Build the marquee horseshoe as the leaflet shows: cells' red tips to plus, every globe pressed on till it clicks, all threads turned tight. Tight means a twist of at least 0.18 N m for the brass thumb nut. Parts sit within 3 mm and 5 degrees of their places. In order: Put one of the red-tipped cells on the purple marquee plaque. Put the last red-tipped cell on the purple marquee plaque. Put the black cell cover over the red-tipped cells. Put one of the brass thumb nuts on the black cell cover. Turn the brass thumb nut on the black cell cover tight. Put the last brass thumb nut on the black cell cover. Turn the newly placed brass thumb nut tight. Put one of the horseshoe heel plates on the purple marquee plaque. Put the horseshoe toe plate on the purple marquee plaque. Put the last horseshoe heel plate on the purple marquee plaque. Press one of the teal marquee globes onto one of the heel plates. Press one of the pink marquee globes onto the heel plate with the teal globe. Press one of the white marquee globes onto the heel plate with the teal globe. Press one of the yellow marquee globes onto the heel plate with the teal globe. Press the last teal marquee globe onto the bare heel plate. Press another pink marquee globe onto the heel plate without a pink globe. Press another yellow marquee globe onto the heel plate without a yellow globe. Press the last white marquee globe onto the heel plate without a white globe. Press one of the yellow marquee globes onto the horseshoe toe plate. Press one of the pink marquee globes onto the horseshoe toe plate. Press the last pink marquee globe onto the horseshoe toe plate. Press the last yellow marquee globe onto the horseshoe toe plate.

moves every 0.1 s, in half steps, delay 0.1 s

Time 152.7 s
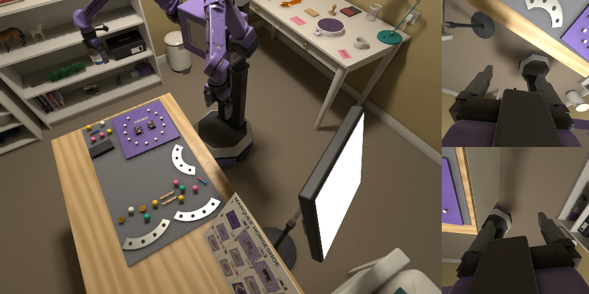C556 R331712547500600500425500566094e402621573 L494693427500600500425500566094e496615508

hold
B500500502
B500500508
B501500517
B501500525
R501500496 L504500497 B501500533
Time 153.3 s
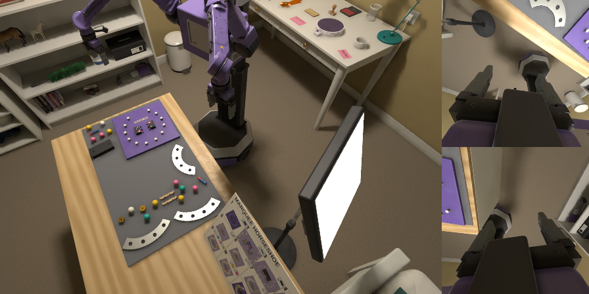C556 R332712542500600500423500564094e402621571 L499693428500600500423500564094e498615508

B501500541
B502500548
R502498498 B502500554
L502502500 B502500560
B502500566
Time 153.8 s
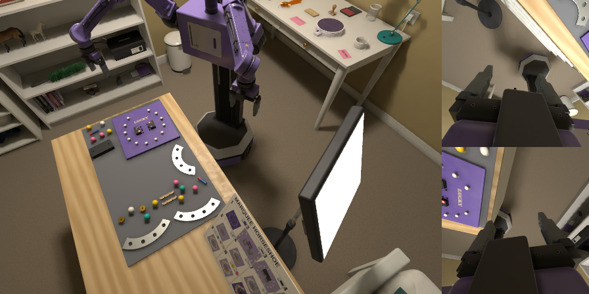C556 R339712513500600500413500550094e403621556 L523693430500600500413500550094e508615509

B502500571
L502500502 B503500575
R502500500 B503500579
B503500581
B503500583
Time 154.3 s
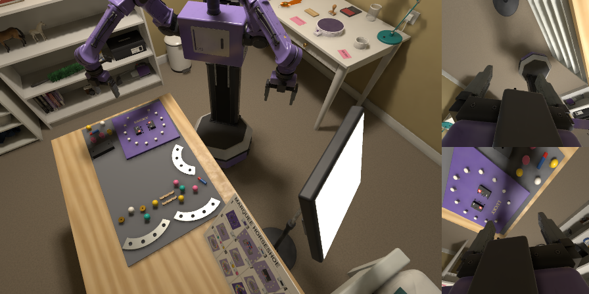C556 R359712476500600500404500527094e411621532 L557694441500600500404500527094e524615514

B503500584
B503500585
B503500584
B502500582
B502500579
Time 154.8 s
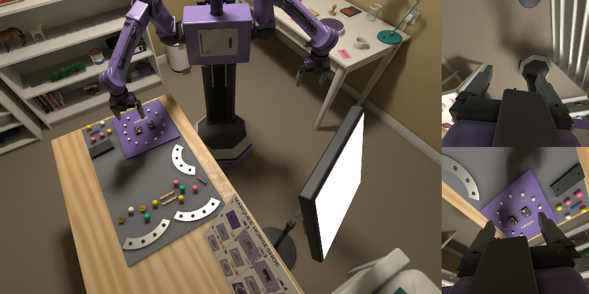C556 R395712438500600500400500496094e427621507 L595694466500600500400500496094e540615525

L500498502 B503500576
B503500573
B502500568
B502500562
R498498502 B502500556
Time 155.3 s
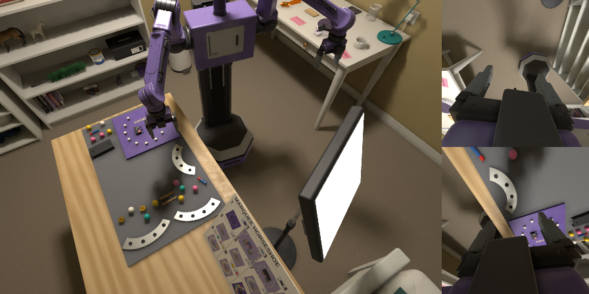C556 R439712414500600500406500466094e448621490 L622694500500600500406500466094e551615539

L498500500 B502500550
L498500498 B502500543
R498500500 B502500535
B501500527
R496500501 B500500519
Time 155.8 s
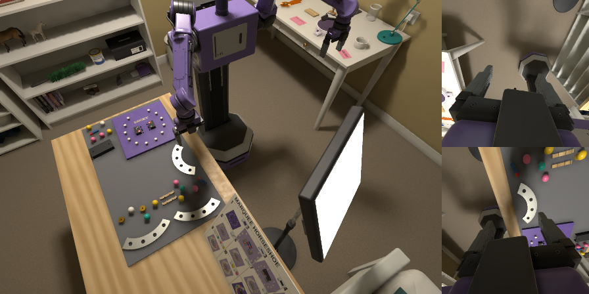C556 R466712406500600500413500451094e463621483 L632694521500600499413499451094e556615549

L498498498 B500500511
R494500501
hold
hold
hold
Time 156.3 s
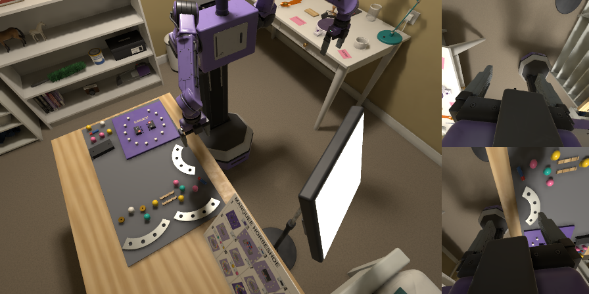C556 R470712406500600500414500449094e466621482 L633693525500600499414500448094e557615551

hold
hold
R500502498
R498512486500498500500e510512486
R496526470502496500500e522530470
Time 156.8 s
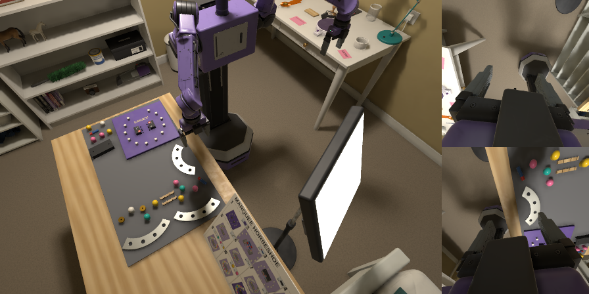C556 R470712406500600500414500449094e466621481 L633693525500600500414500449094e557615551

R493544455502492500500e533550452
R493560438502488500500e542570441
R493576430500482500500e547588434
R499586425498476500500e551604434
R505590428498472500500e548612440
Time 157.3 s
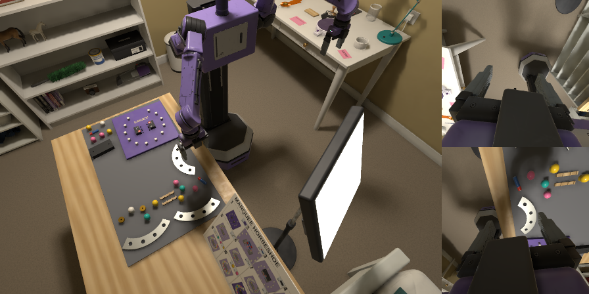C556 R468723395500600502418501442094e472632472 L633693525500600500414500449094e557615551

R513590437496468501500e541610449
R519584453496468499500e535600462
R521570466496470499500e527580476
R517548479498478500500e518556485
R510526488498488500500
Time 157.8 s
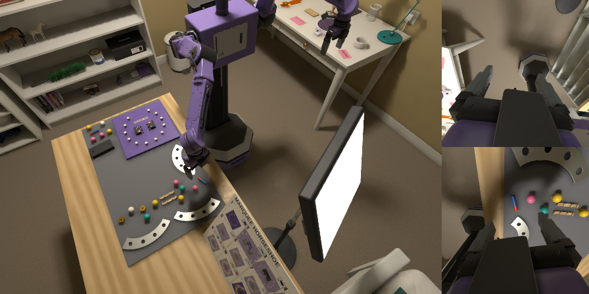C556 R471740384500600501432500426094e480653462 L633693524500600500414500449094e557615551

hold
hold
hold
R498508502500500500460
R498520502500500500460
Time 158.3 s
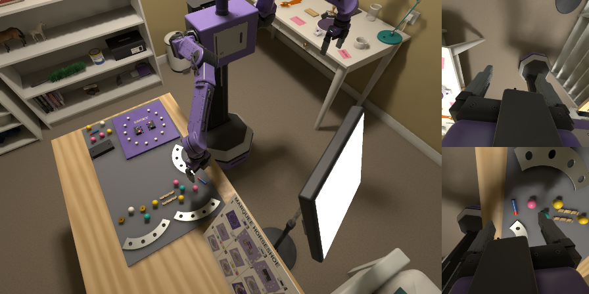C556 R472742383500600500435500424093e481657461 L633693525500600500414500449094e557615551

R500538502500500500460
R500554500500500500475
R500558500
R500554500
R500540500
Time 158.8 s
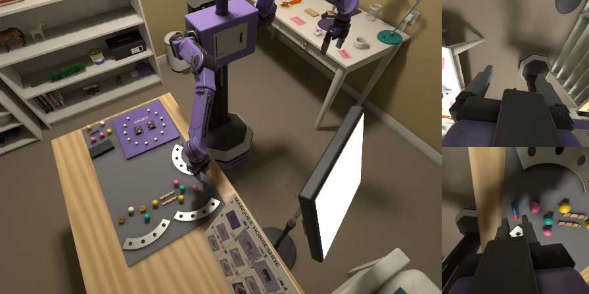C556 R472750383500600500435500424028e481661459 L633693525500600500414500449094e557615551

R500526500
R500514500
hold
hold
hold
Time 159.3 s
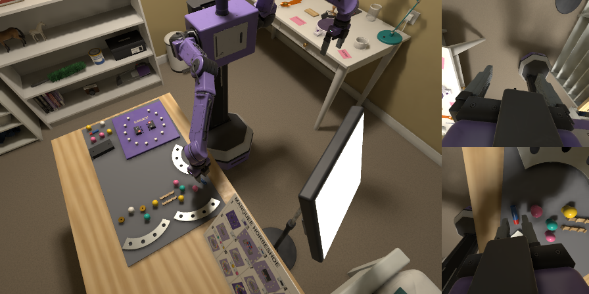C556 R472756383500600500435500424028e481665458 L633693525500600500414500449094e557614551

hold
hold
R500500502
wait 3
R500510500
R500522502
R500538502500500498500e501526496
R500544502
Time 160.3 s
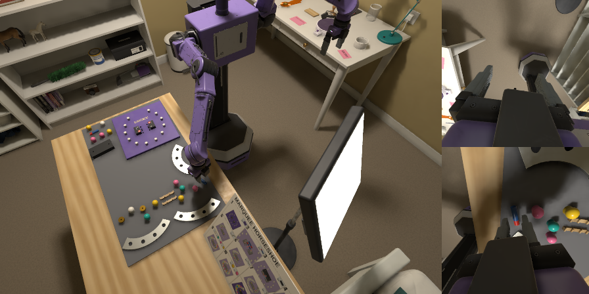C556 R472758383500600500435500424028e481665458 L633693525500600500414500449094e557615551

R500540500
R500528498
R500516500
hold
hold
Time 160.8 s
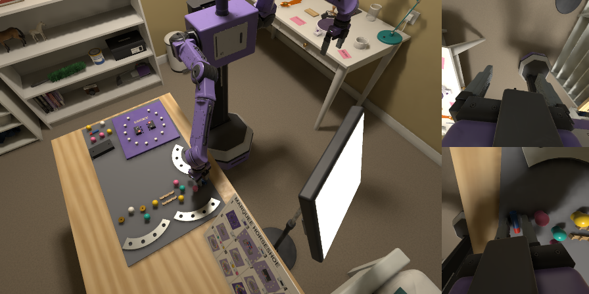C556 R472764383501600500435500424028e480670457 L633693525500600500414500449094e557615551

hold
R500500500500498500472
hold
R500500500
hold
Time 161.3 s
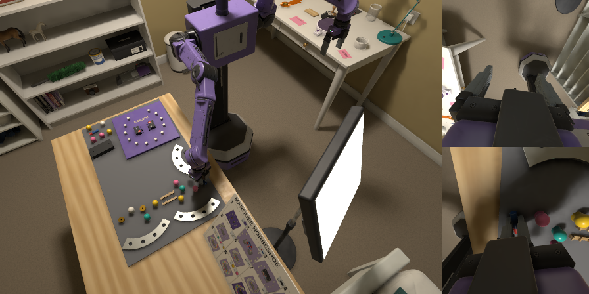C556 R472765383501600500436500423013e480670457 L633693525500600500414500449094e557615551

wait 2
R500488500
R500472502
R497442505
R490418512500504500500
R468412531500512502500e516426528
R447422552500524502500e518420536
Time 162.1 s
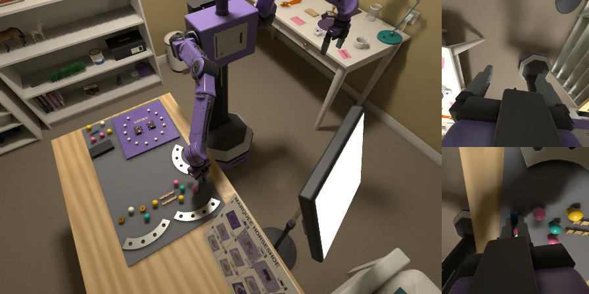C556 R471757384501600499435500424013e481664458 L633693524500600500414500449094e557615551

R426446574500540500500e518426538
R414468588502556500500
R405486595502568500500
R404496598502574500500
R402500598502576500500e497464519
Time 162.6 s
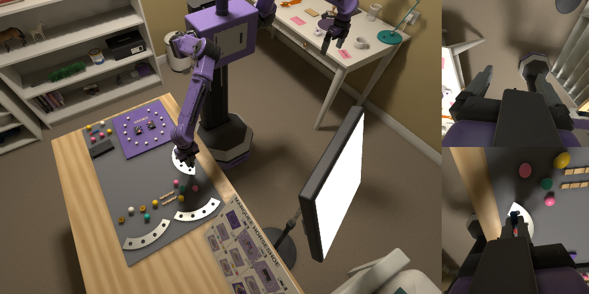C556 R457746398501600499416500446013e484649466 L633693525500600500414500449094e557615551

R402502600502576500500e494470515
R402500598502576500500e492474511
R404500598502576500500
R404500598502576502500
R404502598502576502500e471480498
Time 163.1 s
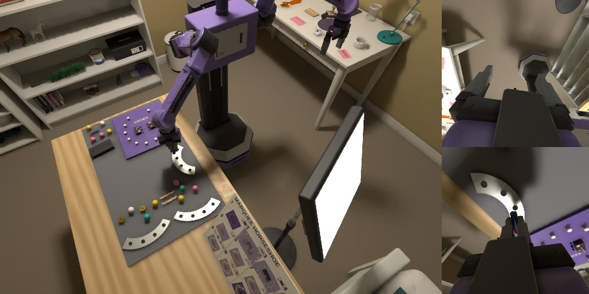C556 R439746416501600499400501492013e482642469 L633693525500600500414500449094e557615551

R404500598502576500500e467484493
R404500598502576500500e462486490
R404500598500576500500e455488487
R404500598500576500500e449490483
R404502598500576500500e440494481
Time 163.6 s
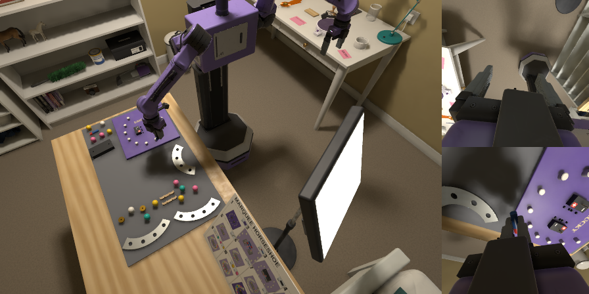C556 R417746438501600499414501550013e475638468 L633693525500600500414500449094e557615551

R404502598502572502500e434498480
R409510593502562502500e428504477
R416518586502548502500e426510477
R434530569502530500500e428518477
R451540550500516500500e438522477
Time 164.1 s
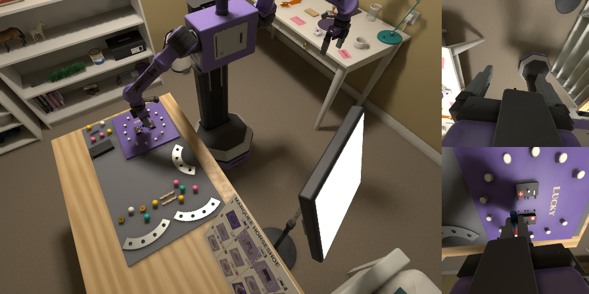C556 R398748458501600499447501585013e460637463 L633693525500600500414500449094e557615551

R472538529e455520483
R486532514
R497518505
hold
hold
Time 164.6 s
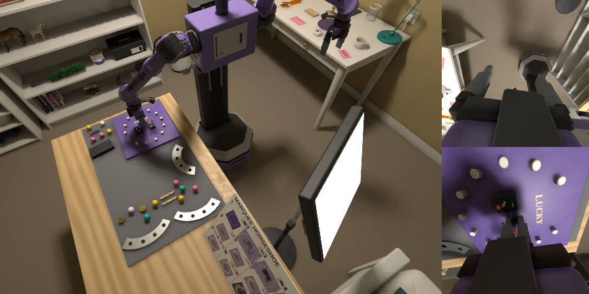C556 R391755465501600499453501588013e451641460 L633693525500600500414500449094e557615551

hold
hold
hold
R500500500
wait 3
R500502498502500502500
R497506496
R499510496
R500512498
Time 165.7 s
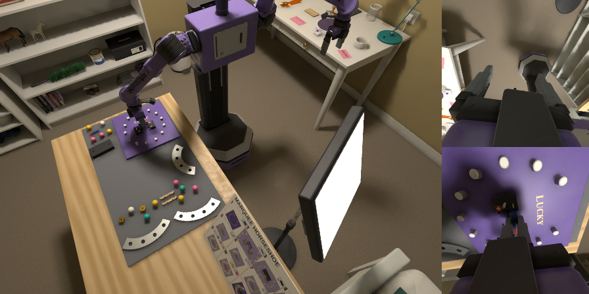C556 R391756464500600500453500588013e451642460 L633693525500600500414500449094e557615551

R500514500
R500514500
R500514500
R500514500
R500514500
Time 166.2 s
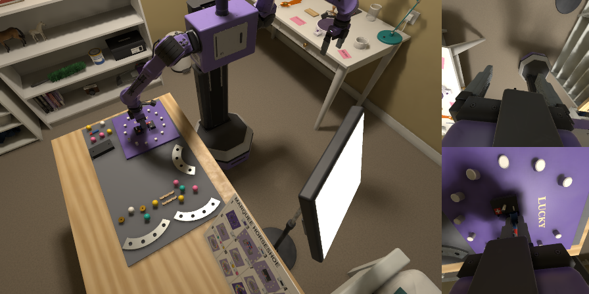C556 R391758464500600500453500588013e450643459 L633693525500600500414500449094e557615551

R500514500
R500512500
R500510500
hold
hold
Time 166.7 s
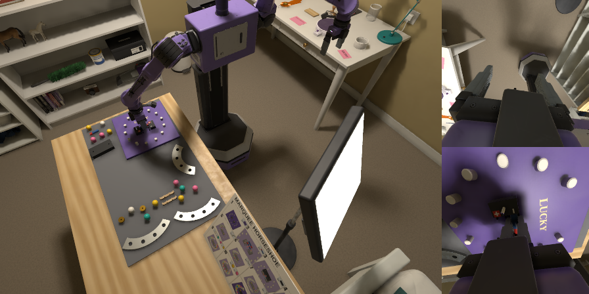C556 R391761464500600500453500588013e448644458 L633693525500600500414500449094e557615551

hold
R500500500500500500500
hold
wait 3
R500500500500500500510
R500500500500500500504
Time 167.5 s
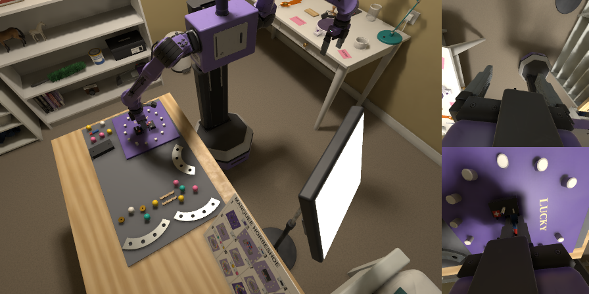C556 R391761464499600500453500588015e448644458 L633693525500600500414500449094e557615551

hold
R500500500
R500494500
R500482500
R500462500
R500438500
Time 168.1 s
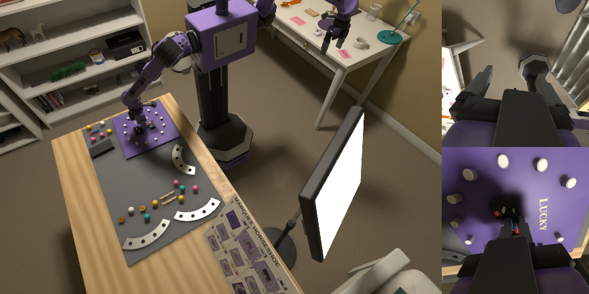C556 R391761464499600500453500588017e449644458 L633693525500600500414500449094e557615551

R486426500500498500504
R459430498e504482512
R424448495500496500500e469502499
R391470490502494500500e430518490
R371486489502492500500e407530488
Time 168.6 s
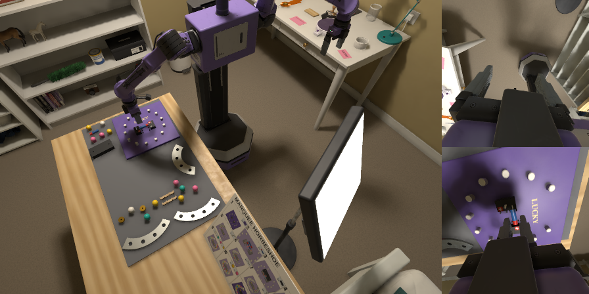C556 R386747464499600500452500588021e451639461 L633694525500600500414500449094e557615551

R361494489500490500500e394538492
R357498491500490500500e390544496
R357498491500490500500
R359500491500490502500
R359502489498492502500
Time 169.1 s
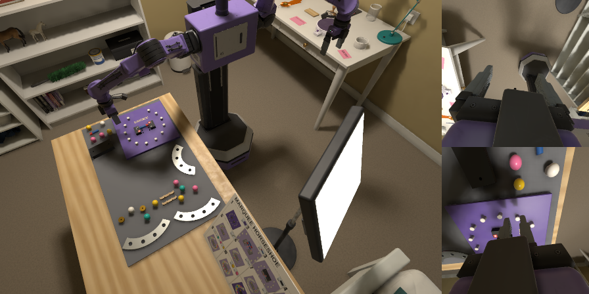C556 R361745461500600501447500585021e429646460 L633693525500600500414500449094e557615551

R361508489498492502500
R367518490498492502500
R385532491498492502500
R414548493
R446552494
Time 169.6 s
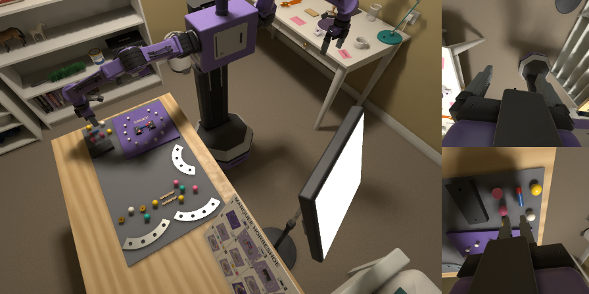C556 R330747459500600501441499581021e406659467 L633693525500600500414500449094e557615551

R471544496498498502500
R488530498
R496516499
hold
hold
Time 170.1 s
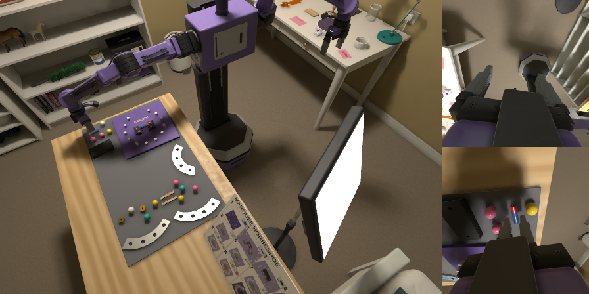C556 R323756459500600501440499580021e398666471 L633693525500600500414500449094e557615551

hold
hold
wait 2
R502510500500502500500
R502522500500504498500
R500536500
